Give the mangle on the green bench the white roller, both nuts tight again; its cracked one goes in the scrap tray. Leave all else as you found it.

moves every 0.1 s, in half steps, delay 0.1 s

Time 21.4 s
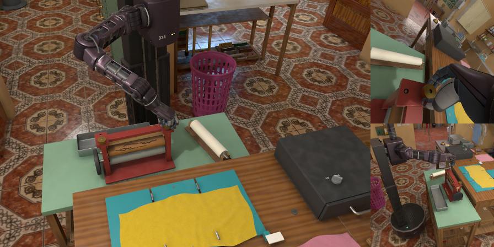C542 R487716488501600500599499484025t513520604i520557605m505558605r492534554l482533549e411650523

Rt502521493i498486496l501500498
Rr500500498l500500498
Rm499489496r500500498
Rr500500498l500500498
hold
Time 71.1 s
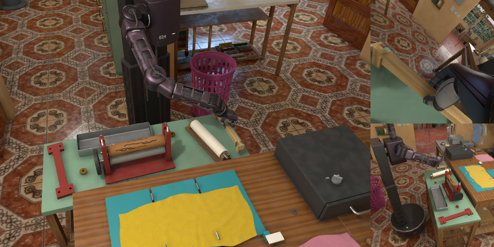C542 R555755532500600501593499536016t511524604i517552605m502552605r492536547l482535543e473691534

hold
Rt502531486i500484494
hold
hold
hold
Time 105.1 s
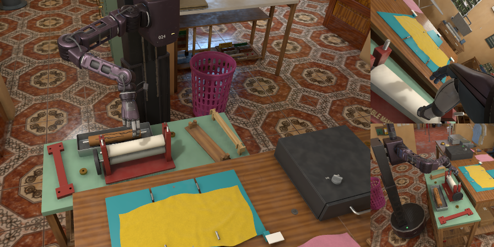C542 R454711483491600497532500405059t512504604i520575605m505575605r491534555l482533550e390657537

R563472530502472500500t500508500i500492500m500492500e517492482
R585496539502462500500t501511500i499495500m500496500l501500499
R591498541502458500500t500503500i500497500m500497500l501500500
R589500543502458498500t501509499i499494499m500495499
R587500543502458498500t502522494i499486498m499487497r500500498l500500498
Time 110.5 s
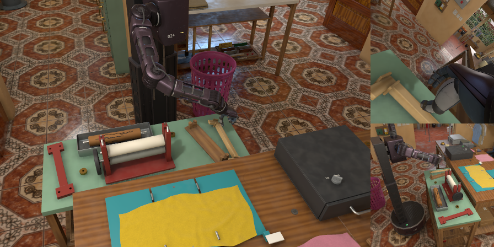C542 R555750532500600500592500540037t512515604i520563605m505564605r491533556l482533550e473685529

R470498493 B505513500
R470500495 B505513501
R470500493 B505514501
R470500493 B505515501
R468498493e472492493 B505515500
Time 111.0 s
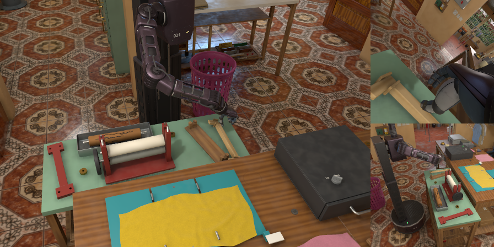C542 R555750532500600500592500540037t512515604i520563605m505564605r491533556l482533550e473684530

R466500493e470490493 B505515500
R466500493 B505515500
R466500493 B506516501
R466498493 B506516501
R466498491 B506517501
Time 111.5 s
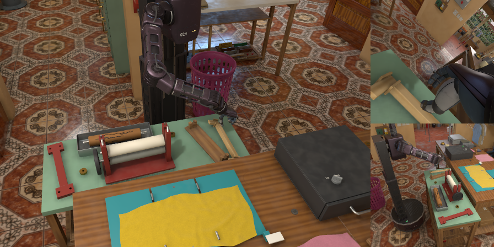C542 R555750532500600500592500540037t512515604i520563605m505564605r491533556l482533550e473683531

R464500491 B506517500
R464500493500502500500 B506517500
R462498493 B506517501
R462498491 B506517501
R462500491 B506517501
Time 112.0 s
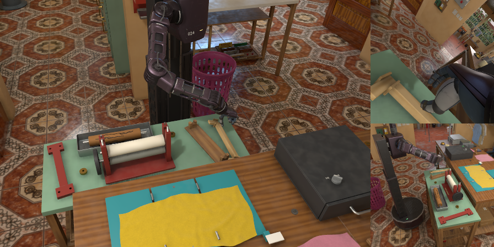C542 R555750532501600500592500539037t512515604i520563605m505564605r491533556l482533550e474682533

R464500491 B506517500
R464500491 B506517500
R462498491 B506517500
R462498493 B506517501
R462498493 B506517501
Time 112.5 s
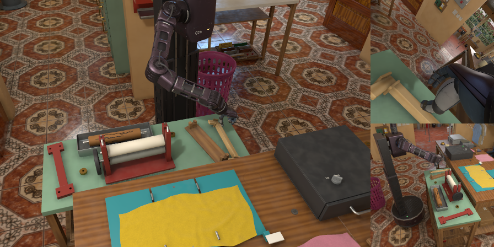C542 R554750532501600500592500539037t512515604i520563605m505564605r491533556l482533550e475681537

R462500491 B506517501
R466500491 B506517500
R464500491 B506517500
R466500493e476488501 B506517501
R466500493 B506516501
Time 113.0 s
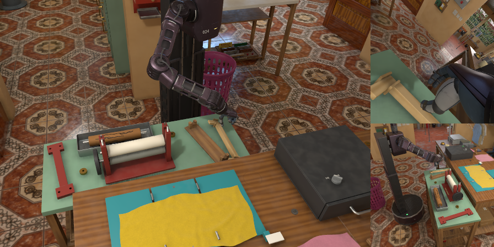C542 R554750532500600500592500540037t512515604i520563605m505564605r491533556l482533550e477680540

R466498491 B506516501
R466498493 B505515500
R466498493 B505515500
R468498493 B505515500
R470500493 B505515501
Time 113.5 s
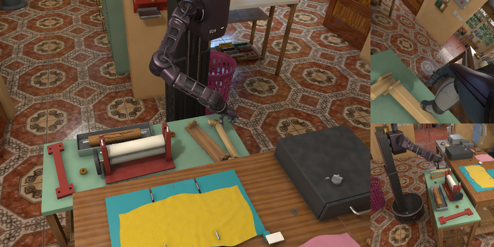C542 R554750532501600500592500540037t512515604i520563605m505564605r491533556l482533550e479678544

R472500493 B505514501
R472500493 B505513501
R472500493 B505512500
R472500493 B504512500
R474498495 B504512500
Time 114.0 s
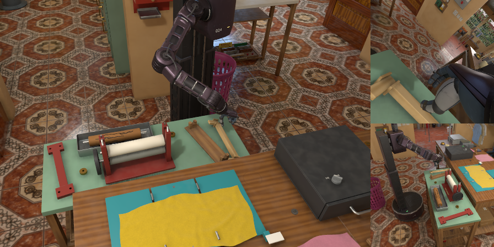C542 R555750532500600500592500540037t512515604i520563605m505564605r491533556l482533550e482677548

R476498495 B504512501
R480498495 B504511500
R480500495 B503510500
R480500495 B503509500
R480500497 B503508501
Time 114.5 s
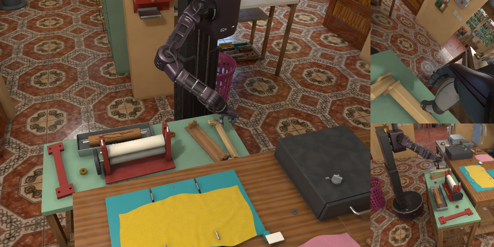C542 R555750532500600500592500540037t512515604i520563605m505564605r491533556l482533550e484676551

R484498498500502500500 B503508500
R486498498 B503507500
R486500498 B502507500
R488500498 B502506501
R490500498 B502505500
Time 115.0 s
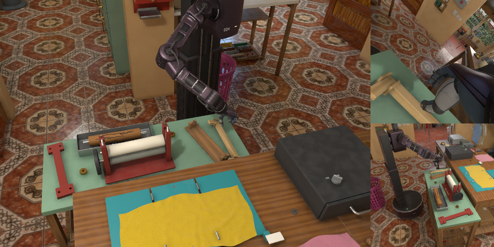C542 R554751532501600500592500540037t512515604i520563605m505564605r491533556l482533550e486675553

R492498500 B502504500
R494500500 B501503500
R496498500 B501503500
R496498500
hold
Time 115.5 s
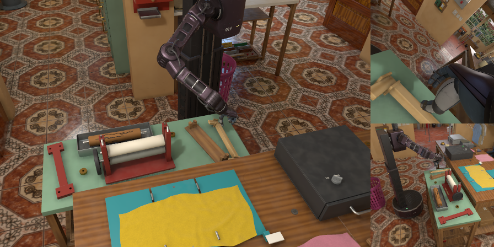C542 R554750532501600500592500540037t512515604i520563605m505564605r491533556l482533550e487675554

hold
hold
R501510474510506504500t500499500i500501500m500501500
R502522446520510509500
R504530424526514509500
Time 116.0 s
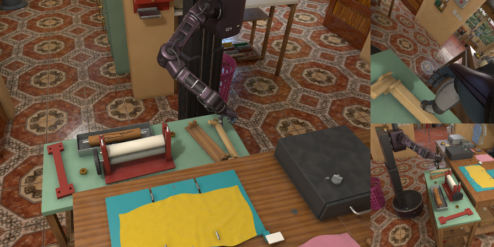C542 R554752529499600504593500537037t512514604i520564605m505564605r491533556l482533550e491678552

R504532426526514509500
R501534450518512507500
R501538480508506504500
R498542500502502502500
R498538508
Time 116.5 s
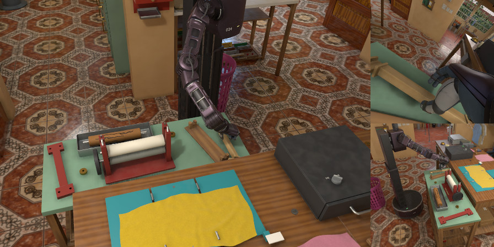C542 R554761517495598520596499529038t512514604i520564605m505565605r491533556l482533550e509687550

R498526508
hold
hold
Rt500505500i500495500m500495500
hold
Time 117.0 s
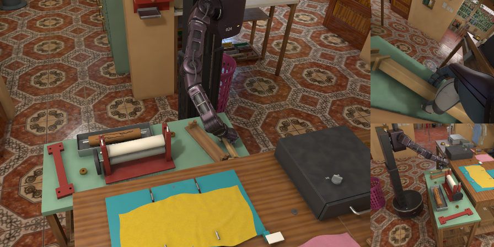C542 R554765518494598520596499529038t512514604i520564605m505565605r491533556l482533550e511689550

Ri500494500
Rt500504500i500494500m500495500
Ri500494500
Rt500503500i500494499m500495500
Rt500503500i500494500m500495500
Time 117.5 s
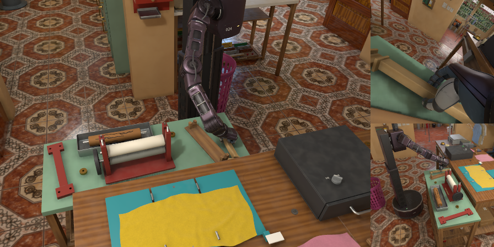C542 R554765518494598520596499529024t512520604i520555606m505557605r491533556l482533550e511689550

Rt500499500i499499500m500495500
Rm500495500
Rm500497500
Rt501512497i499493498m500497498r500500499l500500499
Rt502523494i499488497m500493497r500500497l500500498
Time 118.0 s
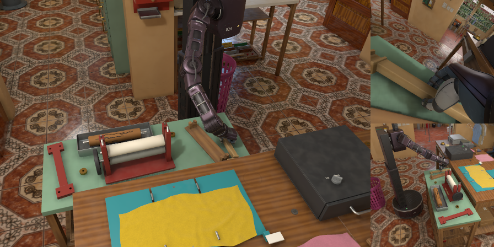C542 R554765518494598520596499529022t512518604i519553605m505552606r491533556l482533550e511689550

Rt503529490i498486495m499490494l501500498
Rt503527491m499489495l501500498
Ri498485494m499488494r500500498l501501498
Rr500500498
Rt504527490r500500498l500500498
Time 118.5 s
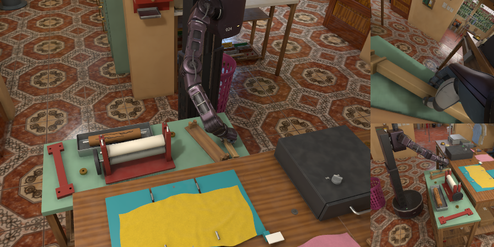C542 R554765518494598520596499529017t512522604i520551605m505551605r491533552l482533547e511689550

hold
Ri497486495m499489495r500500498l500500498
hold
R502496502
Rr500501498l500501498
hold
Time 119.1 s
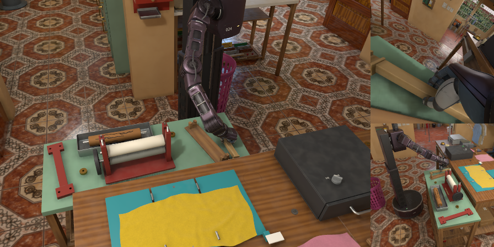C542 R554765518494598520596499529017t512522604i520551605m505551604r492534549l482534545e510689550

hold
R510496504500496500500
R518496509500492500500
R522496515500492498500r500501499l500501499
R515496522502494496500
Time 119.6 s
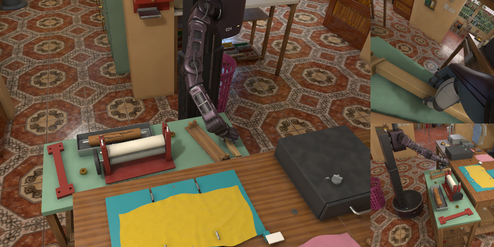C542 R557765519494598520594499533017t512522604i520551605m505551604r492534548l482535543e512689550

R503498530504496492500
R495498534504498488500
R491498536504498488500
R491498538506498488500e466500509
R491500538506498488500e470500509
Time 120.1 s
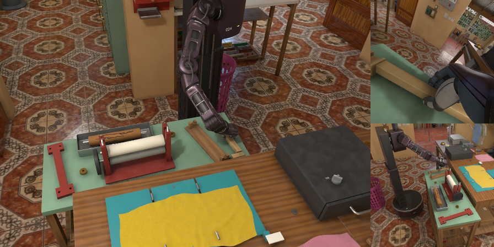C542 R556764527502597524593490535017t512522604i520551605m505551604r492535547l481535542e505689552

R491502534506500488500e474502511
R495500522
hold
R502498504
R502498502
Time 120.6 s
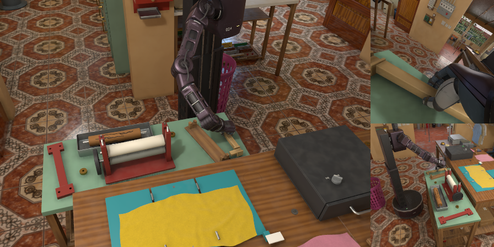C542 R555765531507596527592484535017t512522604i520551605m505551604r492535547l481535542e501690554

hold
R502500500500498502500
R504504500502498504500
R504506500502498506500t503515496i499492497m500495498
Rt501500500i500499500m500499500
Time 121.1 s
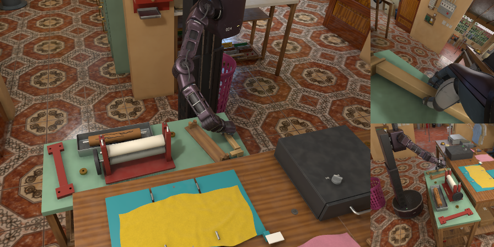C542 R555766531504596528592485535017t512521605i520551605m505551605r492535547l481535542e503690553

Rt500498500i500502500m500502500
Rt500496500i500504500m500504500
Rt500493500i500511500m500510500r500500501l500500501
Rt500495499i500511499r500499505l501498503
Rt500499500i500507500r500499504l500499503
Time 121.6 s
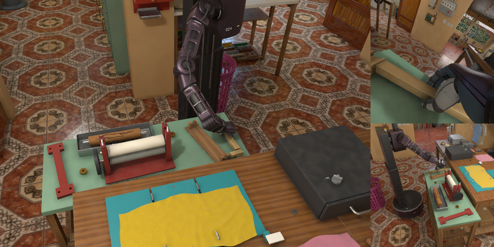C542 R555766531504596528592486536033t512514605i520560605m505560605r492535548l481535543e503690553

Rl501498505
Rr500500502l500500503
hold
Rt500501500i500499500r500500502l500500501
Rr500500502l500500501
Rl500500501
Rr500500502l500500501
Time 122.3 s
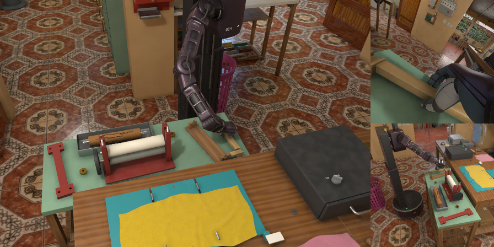C542 R555766531504596528592486536034t512516605i520562606m505562605r492534554l482534549e503690553

R502498504492498506500l501499501
R502498504484496514500l501499501
R502498506477496521500
R502498506473496523500
R504498506473496523500
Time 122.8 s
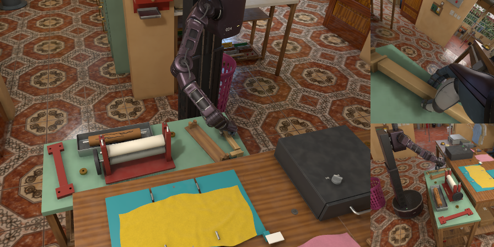C542 R555766531491599514592503539033t512516605i520562606m505562605r492534555l482533550e500686552

R504498506473496523500
R502498506473496525500
R502498508473496523500
R504498506477496519500e508480488
R504500504482498515500
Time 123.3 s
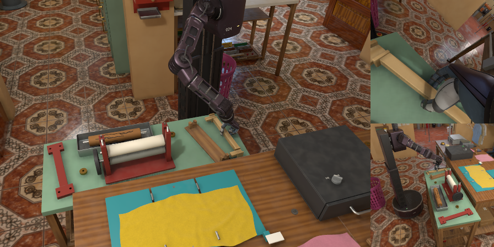C542 R555766532472596492588529538033t512516605i520562606m505562605r492534555l482533550e499680550

R502500502490498510500
hold
R500498502
Rt500506500i500494500m501496500
hold
Ri500494500m500496500
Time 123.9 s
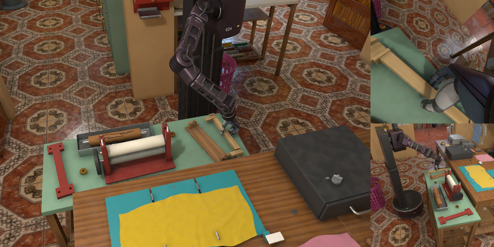C542 R555766532469594487586534538029t512519605i520559606m505560605r492534555l482533550e500679549

Rt500505500i500494500m500495500
Rt500500499i500498500
Rm500495500
Rt500502499i499497499m499500500
Rt501514497i499492498m500496498r500500499l500500499
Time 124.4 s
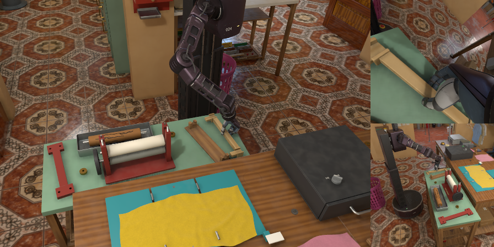C542 R555766532469594487586534538023t512520604i520555606m505555605r492534555l482533550e500679549

Rt503526492i498487496m500491496r500500498l500500498
Rt504533487i497483494m500487494
Rt504530487m499487494r500500498l501500498
Ri497483494r500500498l501500498
Rt504529488r500500498
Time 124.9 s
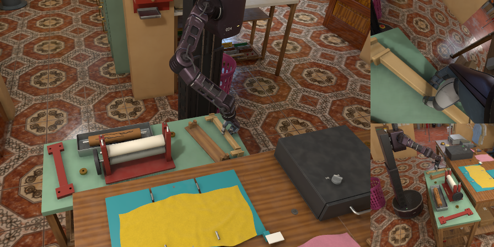C542 R555766532469594487586534538018t512524604i519554606m506554605r492534553l483533548e500679549

Ri498482493m499486494r500500498l500500498
hold
Rt504529488r500500498l500500498
R500488502
R500464502m500487494r500500498l500501498
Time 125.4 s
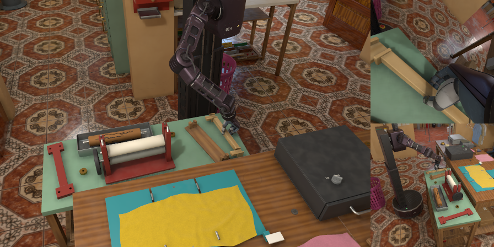C542 R555765532469594487586534538018t512524604i519554606m505554605r492534550l482533545e500679549

R500440500
R500430502
R498426502500506498500t503529488r499501499l500501499
R496424502500514496500
R492416500500522492500
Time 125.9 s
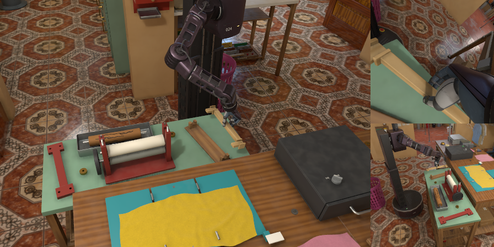C542 R554749532469594488588533534018t512524604i519554606m505554605r492534548l482534543e493671549

R490406498500530490500
R486400500502534490500r500501499l500501500
R484398500502536488500
R484396500500536488500
R484398498500536488500
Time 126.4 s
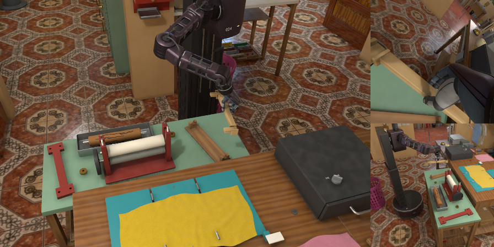C542 R551725531477597496597524508018t511524604i519554606m505554605r491535547l482535543e480661554

R486398500502536488500
R486400500502534488500
R488410500500532490500
R490426500500526492500
R492452500500518496500
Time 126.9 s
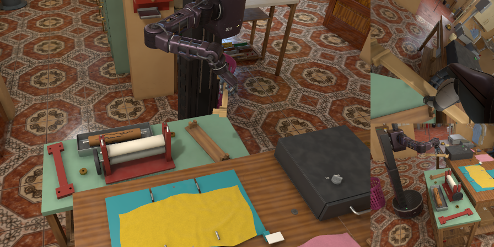C542 R548702531486599503597514481018t511524604i519554606m505554605r491535547l482535543e472655561

R498476500
hold
hold
hold
hold
hold
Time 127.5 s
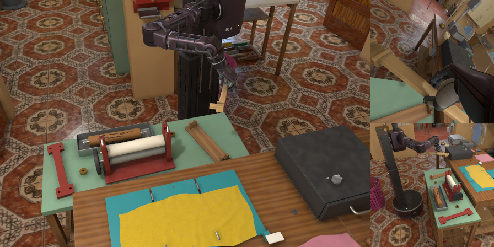C542 R547699531487599503596514477018t511524604i519554606m505554605r491535547l482535543e471654561

R502500502
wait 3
B500498499
B498492498
B495484495
B493474493
B491466490
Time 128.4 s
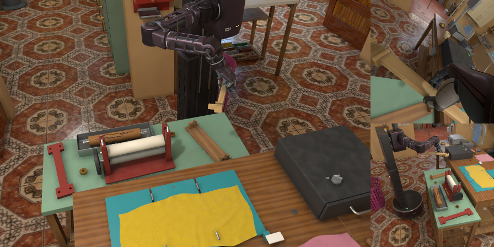C542 R543699529486599503596514476018t511524604i519554606m505554605r491535547l482535543e464654560

B488459489
B486452486
B485447485
B484443484
B483441483
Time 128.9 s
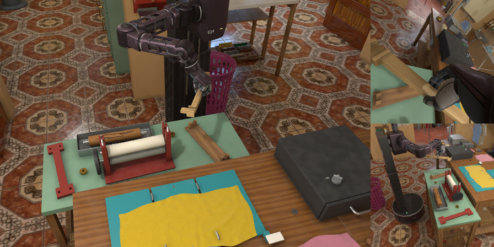C542 R513699521487599504595514472018t511524604i519554606m505554605r491535547l482535543e434654555

R502498502 B483440483
B483440483
B483441483
B484445484
B486450486
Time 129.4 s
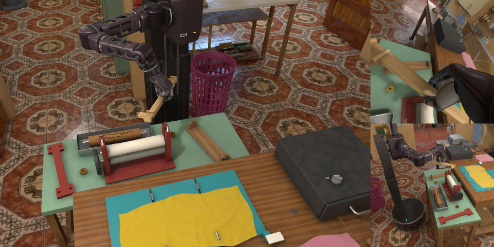C542 R474699512487599505593514466018t511524604i519554606m505554605r491535547l482535543e398654551

R506498502500500500500 B488455487
B489461489
Rt504528488i499483494m499486493r500501500 B491468491
B493477493
B496486496
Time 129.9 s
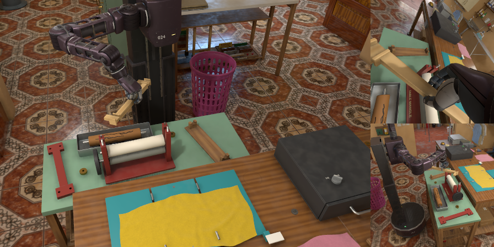C542 R448699507488599505592513462018t511524604i520554606m505554605r492536547l482535543e376654550

hold
R506498502
hold
hold
hold
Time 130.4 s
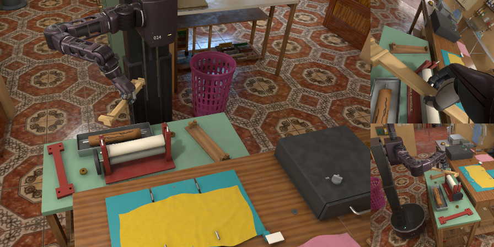C542 R446699507487599505591514462017t511524604i521554606m504554605r492536547l482535543e375654550

R502500494494510494500
R510500488488520490500
R513502482484528486500
R513502480484532486500
R513502478482534483500
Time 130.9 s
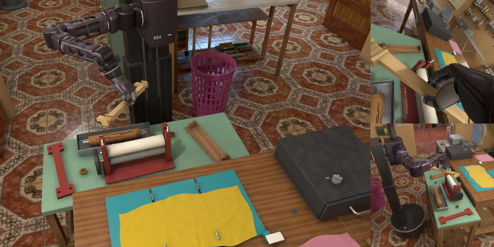C542 R447700504495600499586504449017t511524604i521553606m504554605r492536547l482535543e373654552

R515502478482536483500
R515504478482534483500
R515504478483534481500
R515504478483534481500
R515502478482536483500
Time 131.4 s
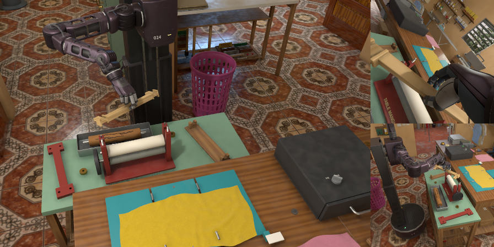C542 R451701498508598484566483427017t511524604i521553606m504554605r492536547l482535543e373655553

R515504478482536483500
R515504478482534483500
R513502480484528486500
R510500486488522488500
R508500492492514494500
